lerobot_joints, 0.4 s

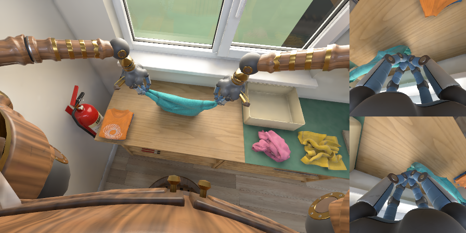R joints 44 96 -120 113 84 -51 -10, 612 -162 1084, 5 15 -99, 17 97 16, 0, tips 0 -7 180, 11 0 182, 0 12 182, -11 1 180. L joints 60 87 -112 112 81 -62 -22, 615 274 1084, 5 -15 -99, -25 96 -16, 2, tips 0 9 180, 13 -2 180, 0 -12 179, -12 1 179. Torso joints 568. Base. Camera 102 11 1793, 46 7 -88, 15 -99 0
{"right_j1.pos": 43.6, "right_j2.pos": 96.5, "right_j3.pos": -119.9, "right_j4.pos": 113.2, "right_j5.pos": 84.0, "right_j6.pos": -50.8, "right_j7.pos": -10.3, "right_grip.pos": 0, "right_thumb_x.pos": 0.0, "right_thumb_y.pos": -6.7, "right_thumb_z.pos": 180.1, "right_index_x.pos": 11.1, "right_index_y.pos": -0.4, "right_index_z.pos": 181.6, "right_middle_x.pos": -0.3, "right_middle_y.pos": 12.5, "right_middle_z.pos": 181.9, "right_ring_x.pos": -10.8, "right_ring_y.pos": 0.9, "right_ring_z.pos": 180.0, "left_j1.pos": 60.1, "left_j2.pos": 86.9, "left_j3.pos": -111.7, "left_j4.pos": 112.0, "left_j5.pos": 81.4, "left_j6.pos": -62.2, "left_j7.pos": -22.2, "left_grip.pos": 1, "left_thumb_x.pos": 0.0, "left_thumb_y.pos": 9.2, "left_thumb_z.pos": 179.9, "left_index_x.pos": 13.3, "left_index_y.pos": -2.0, "left_index_z.pos": 179.9, "left_middle_x.pos": -0.1, "left_middle_y.pos": -12.0, "left_middle_z.pos": 179.2, "left_ring_x.pos": -11.6, "left_ring_y.pos": 1.2, "left_ring_z.pos": 178.8, "t1.pos": 568.1, "forward.pos": 0.0, "left.pos": 0.0, "turn_left.pos": 0.0}

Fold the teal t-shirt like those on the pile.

{"right_j1.pos": 44.2, "right_j2.pos": 93.9, "right_j3.pos": -123.1, "right_j4.pos": 115.7, "right_j5.pos": 79.2, "right_j6.pos": -49.7, "right_j7.pos": -6.7, "right_grip.pos": 0, "right_thumb_x.pos": 0.0, "right_thumb_y.pos": 22.0, "right_thumb_z.pos": 159.4, "right_index_x.pos": -32.1, "right_index_y.pos": -0.4, "right_index_z.pos": 148.3, "right_middle_x.pos": 0.3, "right_middle_y.pos": -31.5, "right_middle_z.pos": 147.6, "right_ring_x.pos": 29.5, "right_ring_y.pos": -0.3, "right_ring_z.pos": 149.3, "left_j1.pos": 62.3, "left_j2.pos": 84.6, "left_j3.pos": -115.4, "left_j4.pos": 114.7, "left_j5.pos": 77.6, "left_j6.pos": -61.0, "left_j7.pos": -20.5, "left_grip.pos": 0, "left_thumb_x.pos": 0.0, "left_thumb_y.pos": -19.6, "left_thumb_z.pos": 159.6, "left_index_x.pos": -26.4, "left_index_y.pos": 0.0, "left_index_z.pos": 150.0, "left_middle_x.pos": 0.1, "left_middle_y.pos": 24.4, "left_middle_z.pos": 150.6, "left_ring_x.pos": 24.7, "left_ring_y.pos": 0.2, "left_ring_z.pos": 150.7, "t1.pos": 572.1, "forward.pos": 0.0, "left.pos": 0.0, "turn_left.pos": 0.0}
